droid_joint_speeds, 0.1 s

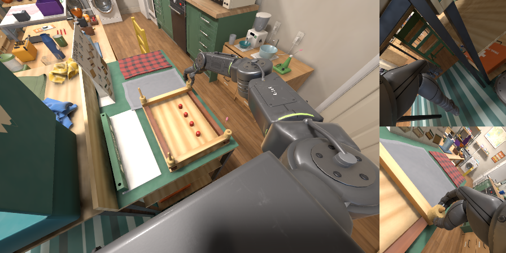R joints 79 36 -101 39 111 -34 -20, 707 -343 920, 3 1 -100, 97 25 3, 27, tips 13 19 104, 20 59 105, 5 57 105, -9 36 47, -18 35 42. L joints -64 54 -13 117 -49 -30 97, 141 320 720, 0 0 -100, -100 0 0, 81, tips 13 10 103, 18 -89 104, 3 -90 105, -11 -90 102, -24 -88 86. Torso joints 770. Base. Camera 115 -33 1435, 50 -26 -83, -47 -88 0

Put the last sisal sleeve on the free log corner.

[0.00, 0.00, 0.01, -0.01, 0.00, 0.00, -0.01, 0.55, 0.000, -0.011, 0.000, 0.000, 0.014, 0.000, 0.000, 0.027, 0.000, 0.003, 0.001, 0.027, -0.005, 0.000, 0.017, 0.00, 0.00, 0.00, 0.00, 0.00, 0.00, 0.00, 0.00, 0.000, 0.000, 0.000, 0.000, 0.000, 0.000, 0.000, 0.000, 0.000, 0.000, 0.000, 0.000, 0.000, 0.000, 0.000, 0.000, 0.000, 0.000, 0.00]
